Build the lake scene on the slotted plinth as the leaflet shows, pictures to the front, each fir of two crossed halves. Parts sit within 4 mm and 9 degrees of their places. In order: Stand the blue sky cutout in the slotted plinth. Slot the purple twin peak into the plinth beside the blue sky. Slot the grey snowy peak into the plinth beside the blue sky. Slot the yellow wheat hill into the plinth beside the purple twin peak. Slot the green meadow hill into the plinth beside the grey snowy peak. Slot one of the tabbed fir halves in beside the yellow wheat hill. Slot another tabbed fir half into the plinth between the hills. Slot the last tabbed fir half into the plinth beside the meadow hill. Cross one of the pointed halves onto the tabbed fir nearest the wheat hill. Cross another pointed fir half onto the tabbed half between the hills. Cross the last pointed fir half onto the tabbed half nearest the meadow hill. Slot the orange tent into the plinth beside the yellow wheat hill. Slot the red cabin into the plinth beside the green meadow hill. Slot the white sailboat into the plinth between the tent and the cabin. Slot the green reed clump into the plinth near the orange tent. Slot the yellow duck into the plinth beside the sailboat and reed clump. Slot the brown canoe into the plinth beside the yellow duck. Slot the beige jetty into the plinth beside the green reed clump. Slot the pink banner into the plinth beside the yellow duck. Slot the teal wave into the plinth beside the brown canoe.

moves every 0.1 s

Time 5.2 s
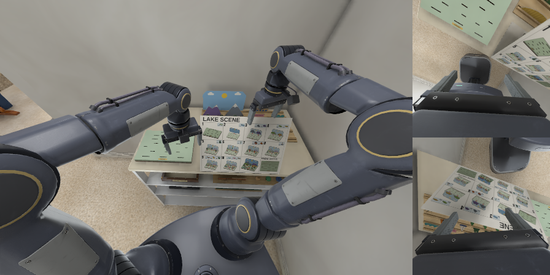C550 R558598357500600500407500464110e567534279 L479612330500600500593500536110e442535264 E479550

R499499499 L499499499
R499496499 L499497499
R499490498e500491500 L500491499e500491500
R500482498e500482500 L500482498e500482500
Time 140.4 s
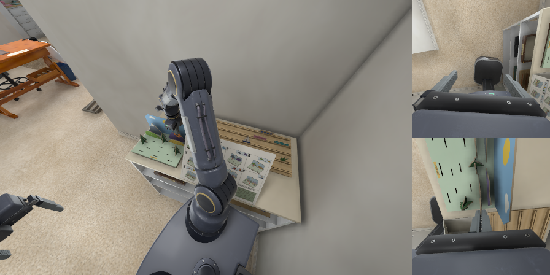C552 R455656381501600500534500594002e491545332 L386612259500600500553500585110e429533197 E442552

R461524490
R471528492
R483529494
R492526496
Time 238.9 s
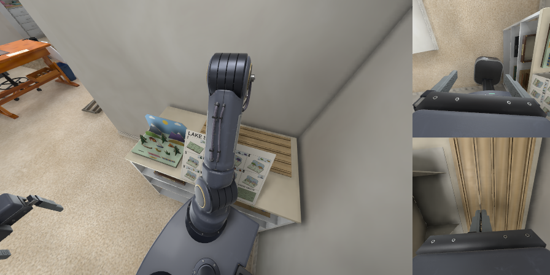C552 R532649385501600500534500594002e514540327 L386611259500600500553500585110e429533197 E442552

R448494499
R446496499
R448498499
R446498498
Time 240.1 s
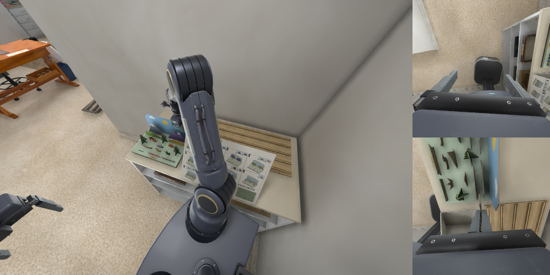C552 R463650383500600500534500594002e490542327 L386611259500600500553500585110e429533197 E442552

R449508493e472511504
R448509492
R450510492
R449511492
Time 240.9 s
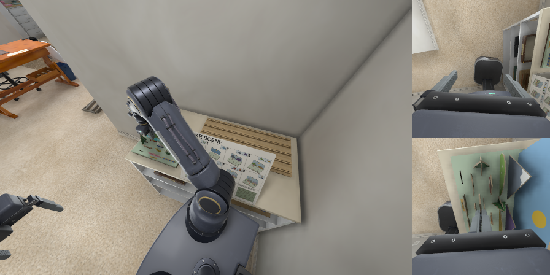C552 R419661376500600500534500594002e462557328 L386611259500600500553500585110e429533197 E442552

R455519488
R458521488
R466522490
R474522492
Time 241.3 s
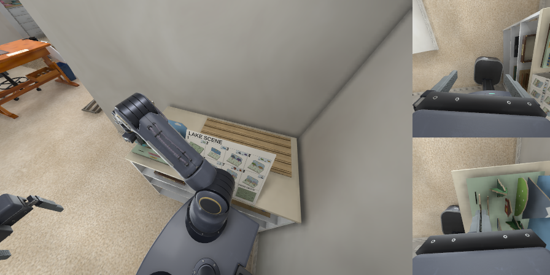C552 R401670371500600500534500594002e450569327 L386612259500600500553500585110e430533197 E442552

R485522495
R494521497
R499515499
R500509499
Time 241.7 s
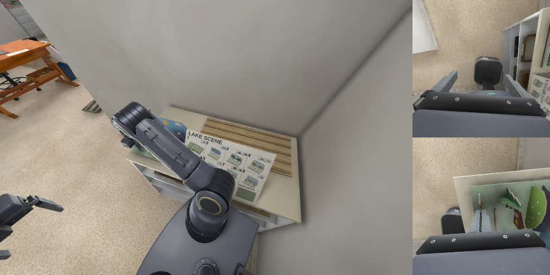C552 R397679370500600500534500594002e446576327 L386611259500600500553500585110e430533197 E442552

R501504500
hold
R501499499
hold
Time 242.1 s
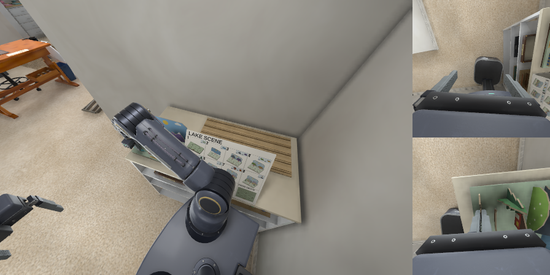C552 R397680370500600500534500594002e445576327 L386611259500600500553500585110e430533197 E442552

hold
hold
hold
R502499499
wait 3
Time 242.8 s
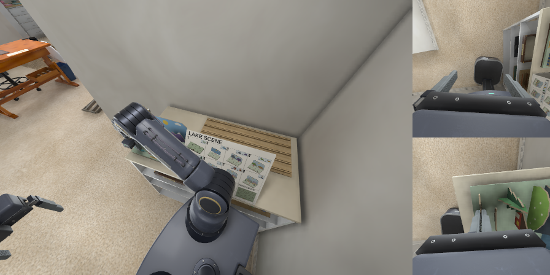C552 R397680370500600500534500594002e445576327 L386611259500600500553500585110e430533197 E442552

R500501500
R500503501
R501504500
R501505499
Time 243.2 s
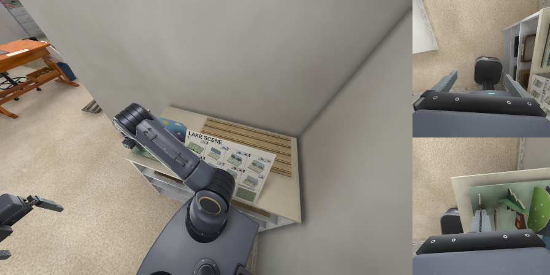C552 R397681370500600500534500594002e445577327 L386611259500600500553500585110e430533197 E442552

hold
hold
hold
R501502500
R501505500500500500511
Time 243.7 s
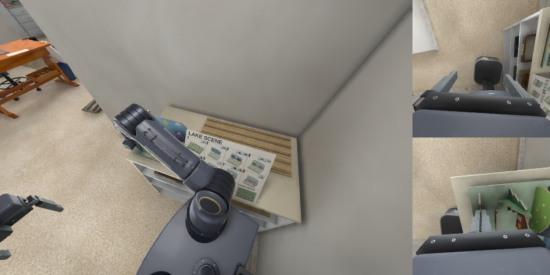C552 R397683370500600500534500594002e445578328 L386611259500600500553500585110e429533197 E442552

hold
hold
hold
hold
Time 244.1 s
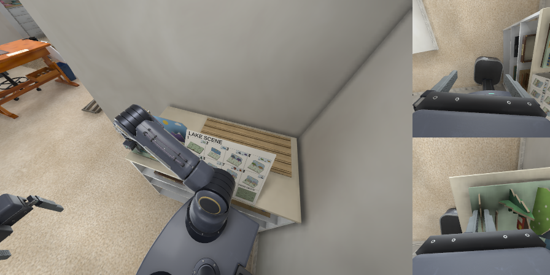C552 R397684370500600500534500594013e445579328 L386611259500600500553500585110e430533197 E442552

R501493499
R500484499
R500473497
R499465493
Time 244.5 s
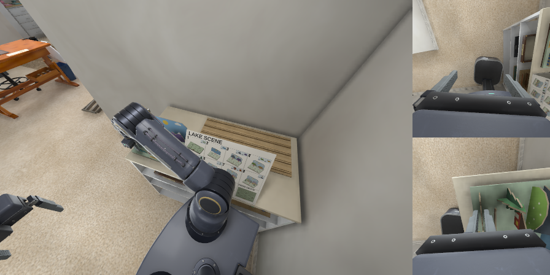C552 R397678369500600500534500594013e446575327 L386612259500600500553500585110e430533197 E442552

R496459486
R493458480500500500540
R493462478500500500540e507480486
R493467480500500500540e506484488
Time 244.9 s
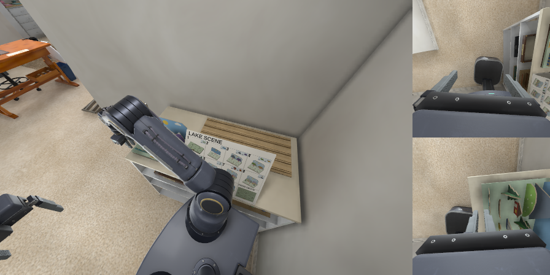C552 R394660362499600500534500594013e449564320 L386611259500600500553500585110e430533197 E442552

R495475484500500500540e504489490
R497480487500500499540
R498485490500500499540
R499490494500500500540
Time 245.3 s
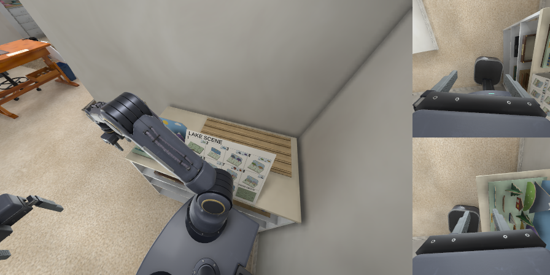C552 R392652357500600500534500594059e451560316 L386611259500600500553500585110e430533197 E442552

R499495497500500501540
R500499499500500500537
R501500499
hold
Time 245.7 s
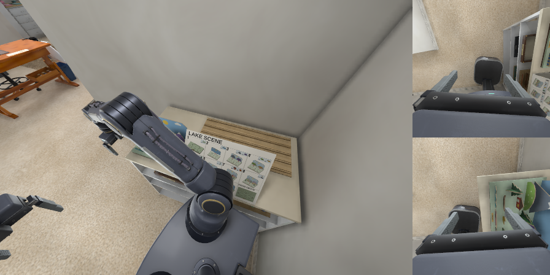C552 R391651356500600500534500594110e451560316 L386611259500600500553500585110e430533197 E442552

hold
hold
hold
hold
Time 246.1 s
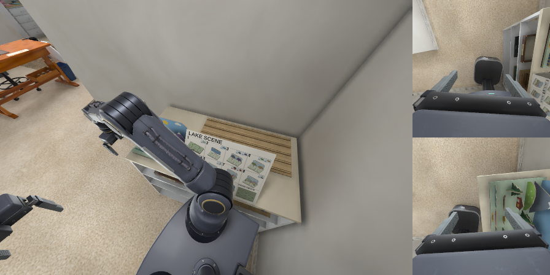C552 R392651356500600500534500594110e451560316 L386611259500600500553500585110e430533197 E442552

hold
hold
hold
hold
